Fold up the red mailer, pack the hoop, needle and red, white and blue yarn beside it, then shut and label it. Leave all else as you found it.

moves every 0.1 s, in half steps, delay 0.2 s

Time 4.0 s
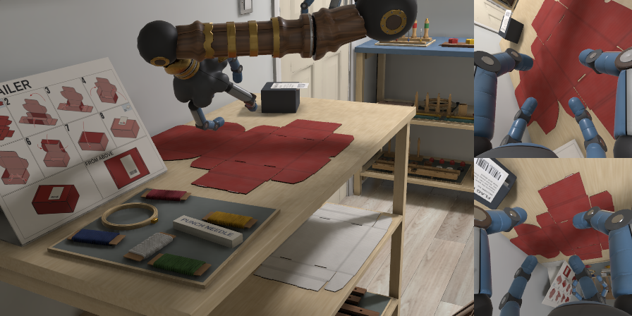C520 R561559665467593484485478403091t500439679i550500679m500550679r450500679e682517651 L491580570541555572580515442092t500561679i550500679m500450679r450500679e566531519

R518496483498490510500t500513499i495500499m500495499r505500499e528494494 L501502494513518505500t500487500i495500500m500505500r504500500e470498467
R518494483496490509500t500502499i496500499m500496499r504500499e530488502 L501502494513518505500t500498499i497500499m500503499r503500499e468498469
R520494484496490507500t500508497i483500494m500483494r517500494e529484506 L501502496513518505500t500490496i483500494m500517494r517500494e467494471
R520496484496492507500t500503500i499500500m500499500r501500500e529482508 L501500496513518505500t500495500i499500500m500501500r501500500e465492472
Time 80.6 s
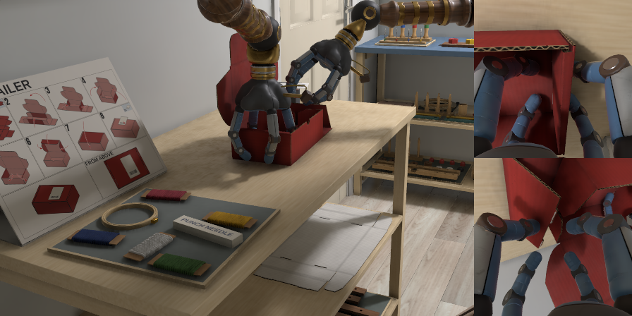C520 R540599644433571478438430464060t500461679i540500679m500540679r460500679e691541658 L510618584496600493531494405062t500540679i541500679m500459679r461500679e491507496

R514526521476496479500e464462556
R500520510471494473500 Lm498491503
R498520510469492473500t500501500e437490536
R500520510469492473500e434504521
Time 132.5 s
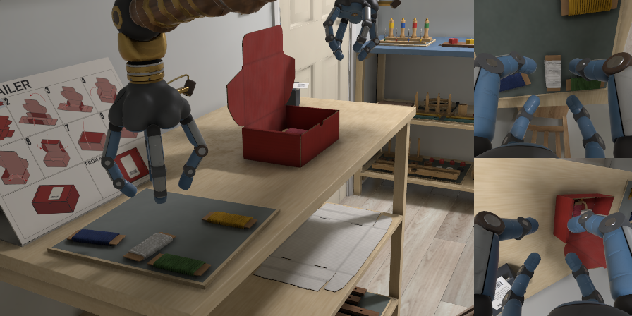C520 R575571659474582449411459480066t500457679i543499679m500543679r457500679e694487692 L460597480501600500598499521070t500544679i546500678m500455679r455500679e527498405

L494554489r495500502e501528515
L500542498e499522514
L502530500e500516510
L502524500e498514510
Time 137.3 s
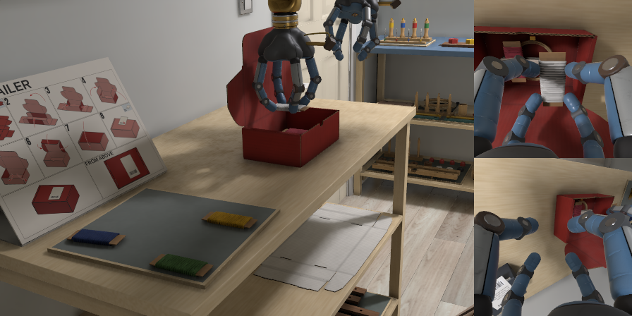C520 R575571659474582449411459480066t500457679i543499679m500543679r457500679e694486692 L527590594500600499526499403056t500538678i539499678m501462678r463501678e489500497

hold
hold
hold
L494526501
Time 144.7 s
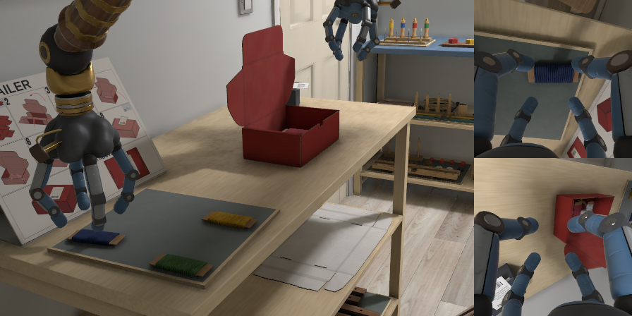C520 R575571659474582449411459479066t500457679i543499679m500543679r457500679e694487692 L431608483500600500410500456081t500551679i550500679m500450679r450500679e500481429

L502522498
L502520498
L500510498
L502502500
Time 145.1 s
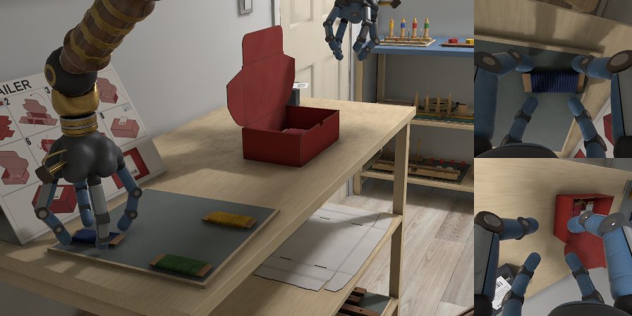C520 R575571659474582449411459479066t500457679i543499679m500543679r457500679e694487692 L431616484500600500410500455081t500551679i550500679m500450679r450500679e500487431

hold
hold
Lt500496500i497500500m499502500r503500500
Lt500494500i495500500m499505500r505500500
Lt500494500
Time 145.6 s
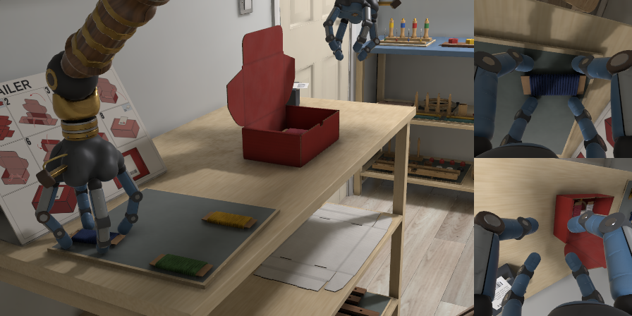C520 R575571659474582449411459480066t500457679i543499679m500543679r457500679e694487692 L431617484500600500410500455081t500550679i551500679m501450679r450500679e500488432

Lt500494500i495500500m500505500r505500500
Lt500494500i495500500m500505500r505500500
Lt500494499i495500500m500505500r505500500
Lt500494499i495500500m500505500r505500500
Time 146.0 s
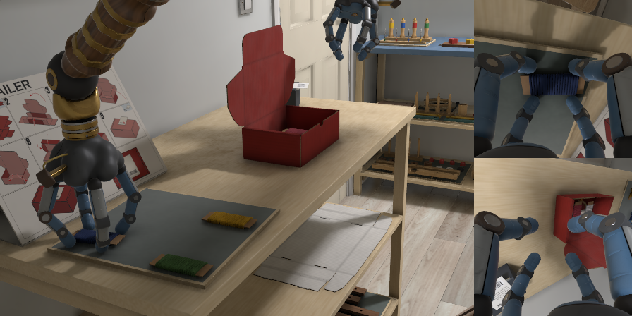C520 R575571659474582449411459480066t500457679i543499679m500543679r457500679e694487692 L431617484500600500410500455069t500543679i546500679m500455679r455500679e500487432

Lt500494500i495500500m500505500r505500500
Lt500501500i495500500m500505500r499500500
Lt500501500i495500500m500499500
Lt500497499i498500499m500502499r503501499
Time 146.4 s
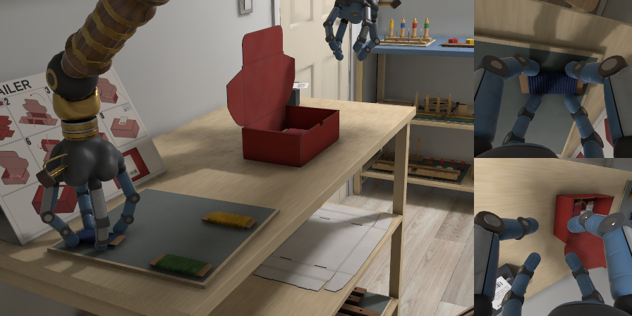C520 R575571659474582449411459480066t500457679i543499679m500543679r457500679e694487692 L431617484500600500410500455060t500538679i540500679m500459679r459499679e500488432

Lt500492498i495499498m501506498r509501498
Lt500490497i490500496m501512496r513501496
Lt500490496i488500495m501514495r514501495
Lt500491497i489499496
L504498499m501511496
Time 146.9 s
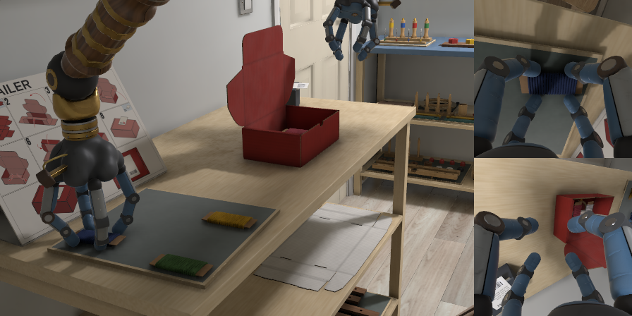C520 R575571659474582449411459480066t500457679i543499679m500543679r457500679e694487692 L431617484500600500410500455057t500537679i538501678m499460678r460499679e500488432

L504488499i490498496r512503496
L502460498
L500432498e497456485
L502416498i490497497e495446485
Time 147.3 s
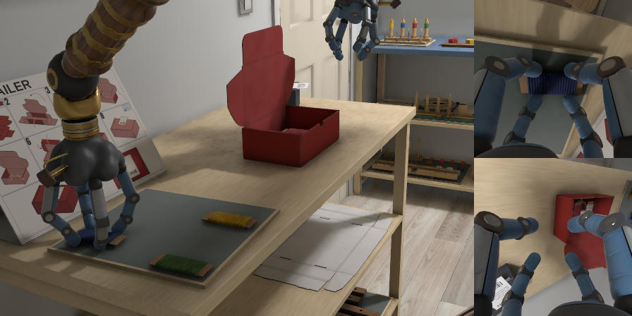C520 R575571659474582449411459480066t500457679i543499679m500543679r457500679e694487692 L431617484500600500410500456055t500536679i537501678m499461678r461498678e500487431

L507414504500498498500e499446484
L521420517500492498500e504450482
L542434533500486498500e500452490
L570460556500478498500i490496496r512504495
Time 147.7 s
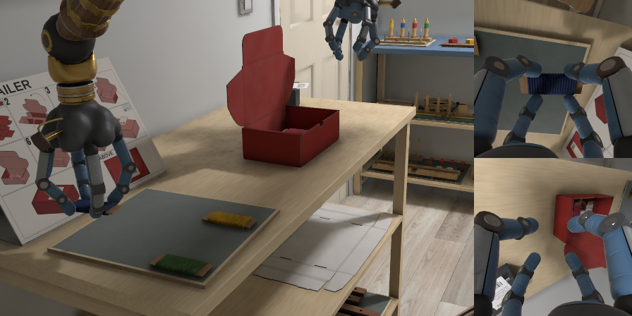C520 R575571659474582449411459480066t500457679i543499679m500543679r457500679e694487692 L431600484499600500411499455055t500536679i537501678m499461678r461498678e500475426

L593484575500470498500
L603498583500468500500e491498512
L603500583500466498500e488504518
L603498583500466498500e484512525
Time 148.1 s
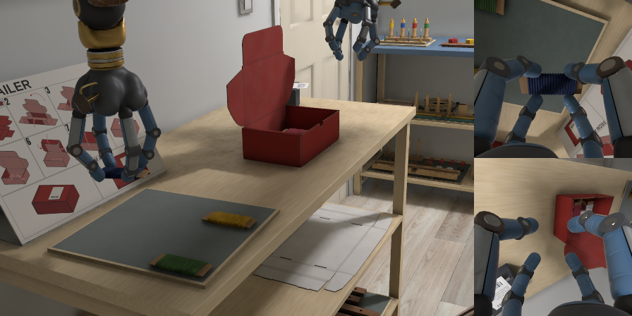C520 R575571659474582449411459480066t500457679i543499679m500543679r457500679e694487692 L443591493500600500418500443055t500536679i537501678m499461678r461498678e501467424

L603498583500468498500m503511496r512505496e484520527
L604498581502468498500e483526533
L602500581500466498500e480530539
L602500581500466498500
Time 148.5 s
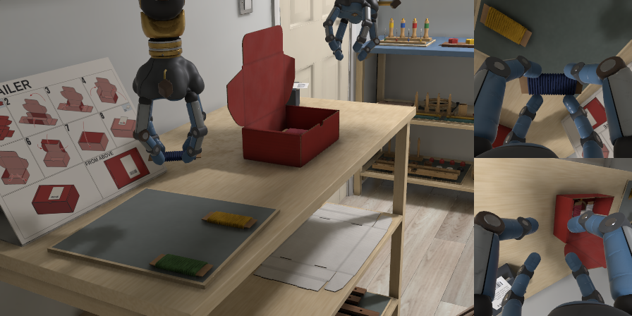C520 R575571659474582449411459480066t500457679i543499679m500543679r457500679e694487692 L465590512499600500435499424055t500536679i537500678m499461678r461498678e498469428

L602500581500466498500
L599498584500466498500
L594498587500468500500i491496497e478554575
L584498595500470500500e477554589
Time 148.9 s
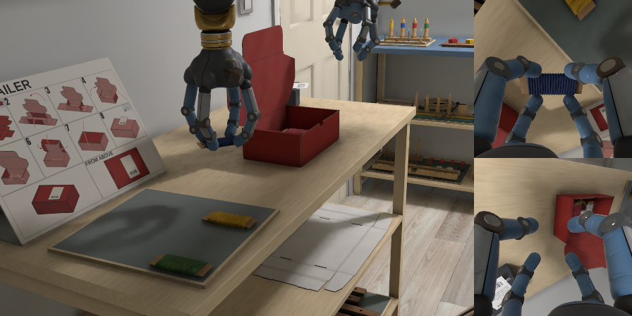C520 R575571659474582449411459479066t500457679i543499679m500543679r457500679e694487692 L491590533500600500460500408056t500536679i537500678m499461678r461499678e494478437

L574500603502470498500e481556602
L566500612502470498500
L558498614500472500500
L553498615500474500500t500491496i491495496m504511496
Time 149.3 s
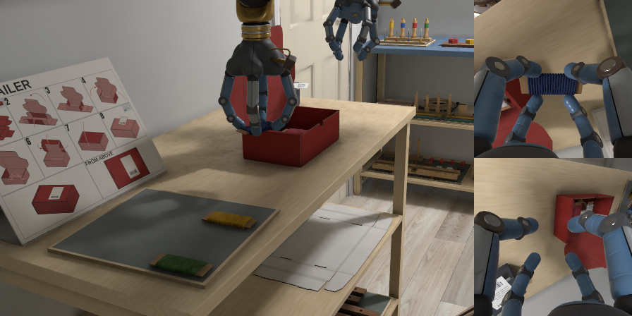C520 R575571659474582449411459480066t500457679i543499679m500543679r457500679e694487692 L509590555500600500484500401056t500536679i537500678m499461678r461499678e489490457

L553500615502474500500e505542624
L554500613502472500500e511536623
L550498611502474500500e518532616
L542498591502478500500e521524596
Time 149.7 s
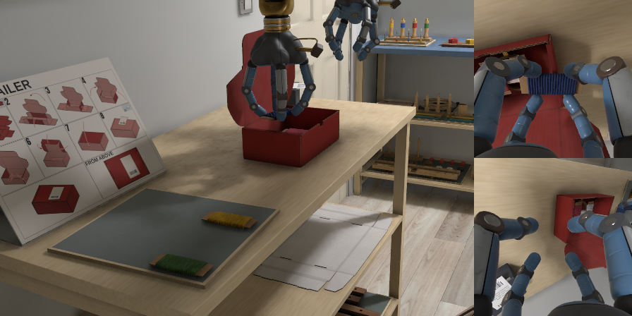C520 R575571659474582449411459479066t500457679i543499679m500543679r457500679e694487692 L522590581500600499506499400055t500536679i537500678m499461678r461499678e489501484

L531498566504484501500e518514571
L515498534504492501500e511510535
L503498507e504504509
hold
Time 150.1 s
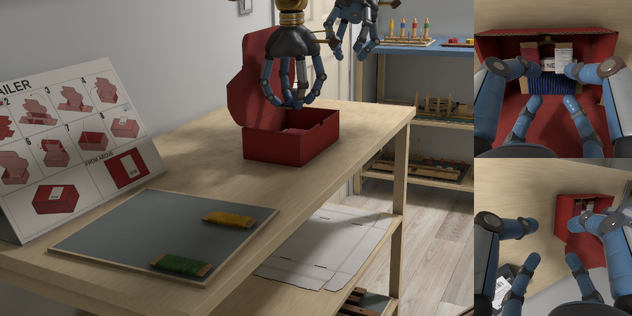C520 R575571659474582449411459480066t500457679i543499679m500543679r457500679e694487692 L531590602500600499523499403055t500536679i537500678m499461678r461498678e493507506

hold
hold
hold
Li491495497m505511497r512506496
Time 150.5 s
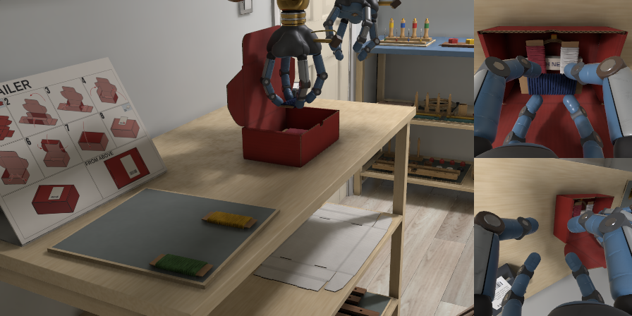C520 R575571659474582449411459479066t500457679i543499679m500543679r457500679e694486692 L532590603500600500524500403055t500536679i537500678m499461678r461498678e493507507

L499498496
hold
hold
hold
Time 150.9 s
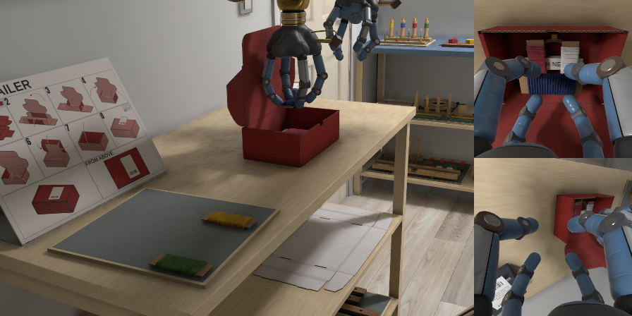C520 R575571659474582449411459480066t500457679i543499679m500543679r457500679e694487692 L532590603500600500524500403056t500536679i537500678m499461679r461499679e493507507

hold
L496534501m505512495
L491568504
L494576501e517530508
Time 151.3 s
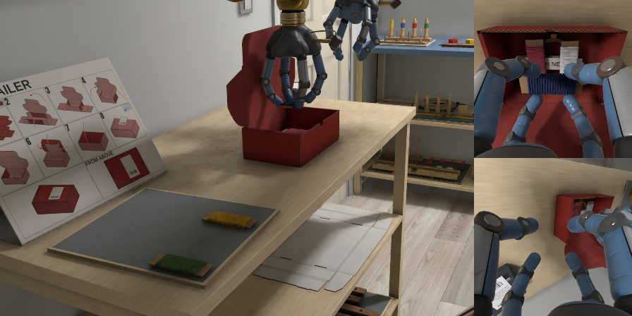C520 R575571659474582449411459480066t500457679i543499679m500543679r457500679e694487692 L531591604500600500524500403056t500536679i537500678m499461679r461498679e493507507

L498566498
L501548496
L501530496
L500512498
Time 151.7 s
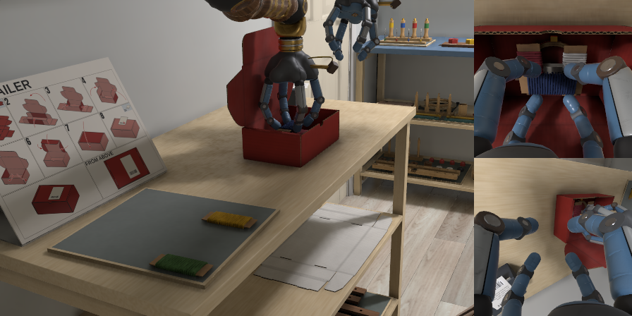C520 R575571659474582449411459480066t500457679i543499679m500543679r457500679e694487692 L530607604500600500524500403055t500536679i537500678m499461678r461499679e497513508

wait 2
L501500496t500494498i493496498m504508497r509504497
Lt500498499i498499499m501503499r503502499
Lt500501500i501500500m500499500r499500500
Lt500501500i501500500m500499500r499500500
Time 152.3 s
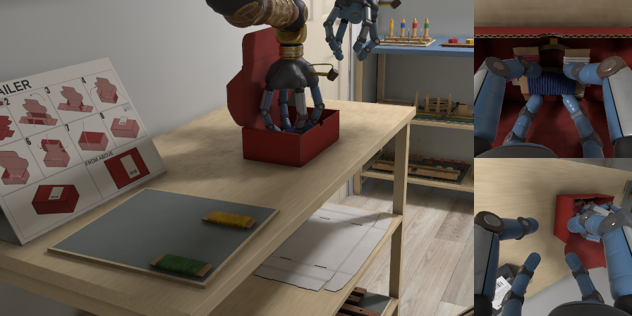C520 R575571659474582449411459480066t500457679i543499679m500543679r457500679e694487692 L530610604500600500524500403057t500536679i538500678m499460679r460498679e498515507

Lt500502500i502499500m500498500r498501500
Lt500503500i503499500m501498500r497501500
Lt500508500i506499500m501494500r494501500
Lt500514500i511499500m501488500r488502500
Lt500514500i509500500m501487500r487502500
Lt500511500m501489500r489502500
L500494498m501493500r493502500
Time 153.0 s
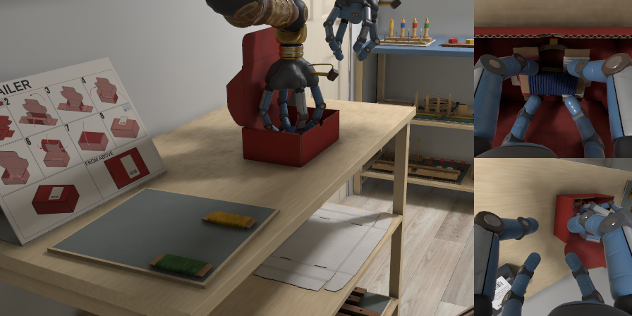C520 R575571659474582449411459480066t500457679i543499679m500543679r457500679e694487692 L530610604500600500524500403071t500545678i544500678m499454679r454499678e498515507

L503464496t500501500i498500500m501501500r500501500
L506430493t500487497i484500495m500518496r518500496e483470503
L508410489t500475493i469500488m500535489r535499489e478458499
L506406483t500499501i504500501m500500501r500499501e475454491
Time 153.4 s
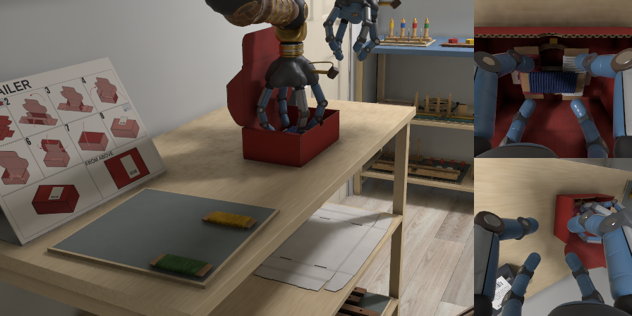C520 R575571659474582449411459480066t500457679i543499679m500543679r457500679e694487692 L530607604500600500524500403092t500555679i549500678m500444679r444501678e497514507

L495424454507500495500t500507503i515500505m500490504r490499504e471456445
L486446421515500489500e475472386
L479462406519500488500r494500502e476460360
L477474403519500488500e475426366
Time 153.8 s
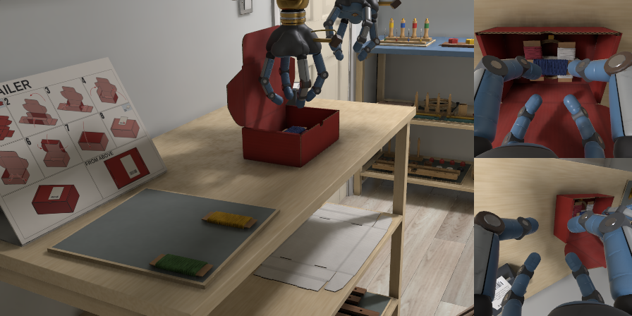C520 R575571659474582449411459480066t500457679i543499679m500543679r457500679e694487692 L531588599501600503524503403070t500546678i541500677m500457677r456500677e491505501

L478480401517500485500m500499500e490430363
L477482403517500485500e515462350
L479482404519500486500e537482344
L477482403519500488500e551484347
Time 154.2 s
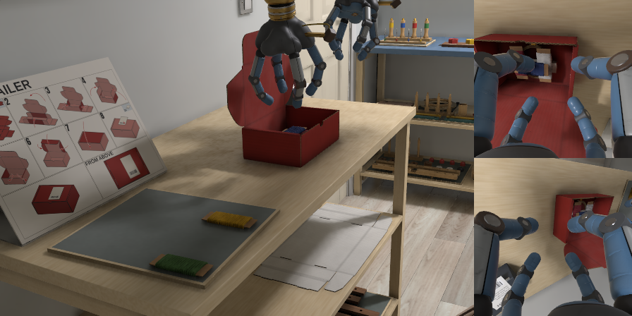C520 R575571659474582449411459480066t500457679i543499679m500543679r457500679e694487692 L526581579510598518525515404079t500549679i549500679m500451679r451500679e487493469

L477482403519500488500e561482355
L477482403519500488500e572480364
L478482401519500488500e580474370
L476480399519500486500e591478380
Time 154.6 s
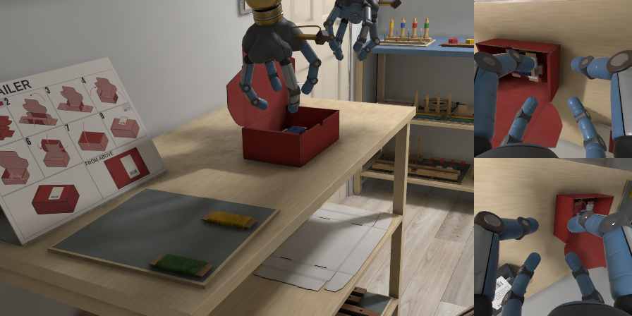C520 R575571659474582449411459480066t500457679i543499679m500543679r457500679e694487692 L522577561517594530526525407079t500549679i549500679m500451679r450500679e498488435

L479482408519500488500e590488400
L483486423517500489500e577494426
L490492451509502494500
L496496481503502496500
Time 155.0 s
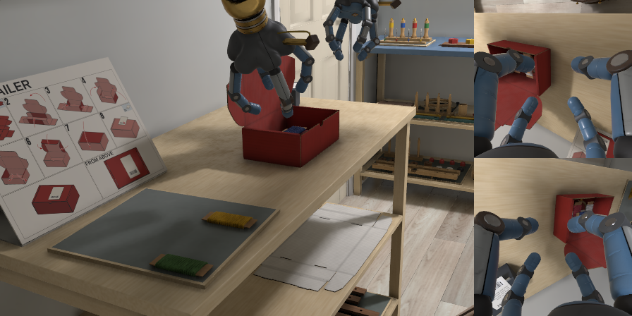C520 R575571659474582449411459480066t500457679i543499679m500543679r457500679e694487692 L517573540526586544530536412079t500549679i549500679m500451679r450500679e519484407

hold
hold
L502500500
hold
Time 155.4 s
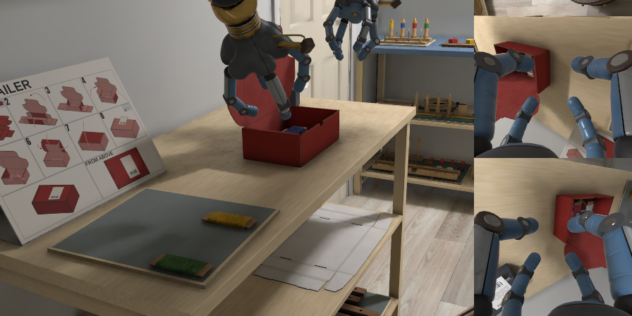C520 R575571659474582449411459480066t500457679i543499679m500543679r457500679e694487692 L515571531530582550531541414079t500549679i549500679m500451679r450500679e525484401

hold
L505500497
hold
hold
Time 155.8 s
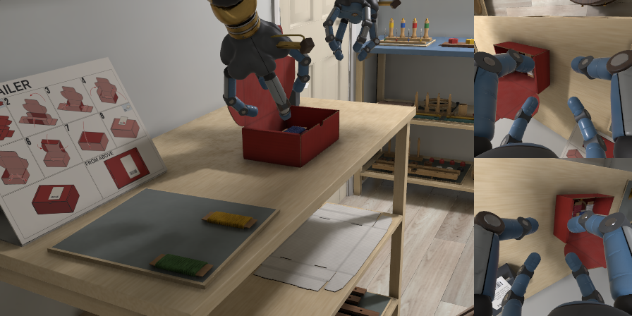C520 R575571659474582449411459479066t500457679i543499679m500543679r457500679e694487692 L515571531530582549531541414079t500549679i549500679m500451679r450500679e525483402

Rm500499500r501500500 L498500502502502502500r501500500
R496502499505496505500 L487506514514512511500t500496500i495500500m500505500r505500500
R490504500508494510500 L474514525528524522500
R486504499510492512500 L464520533537530528500t500496500r505500500
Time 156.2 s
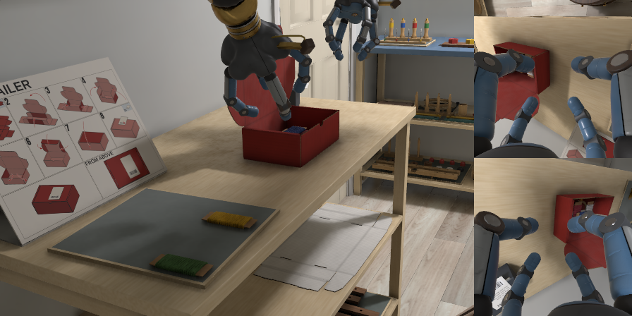C520 R575571659474582449411459480066t500457679i543499679m500543679r457500679e694487692 L515572531530582549530541414079t500549679i549500679m500451679r451500679e525484401

R484504499512492513500 L462522537540534531500t500499500i499500500m500501500r501500500
R484506499514490513500 L459524538542536533500t500493498i489500497m500511497r511500497
R482506500515490515500e498504500 L459524538542534533500t500499500i498500500m500502500r502500500
R482508500515490517500e498506498 L459522540542534533500t500494498i491500497m500509497r510500497
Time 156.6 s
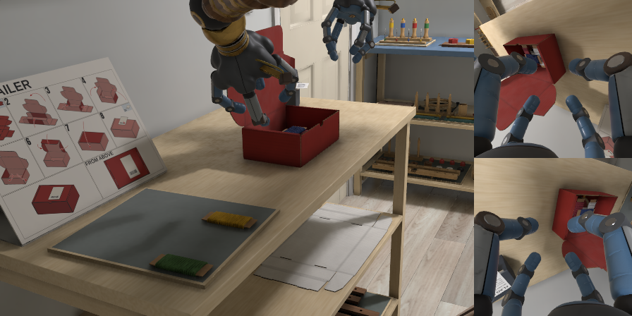C520 R571573659470583453416454471065t500457679i543499679m500542679r458500679e694489692 L508575539527572563500566425070t500545679i545500679m500455679r456500679e531499403

R482508500515488517500 L461522539540534533500t500501501i503500501m500497501r497500501
R482508500515488517500 L461524539540534533500t500496499i493500498m500507498r506500498
R480508500516490520500 L459524540542534533500t500502502i504500502m500496502r495500502
R478508499516490520500 L458524544542536533500e482568584
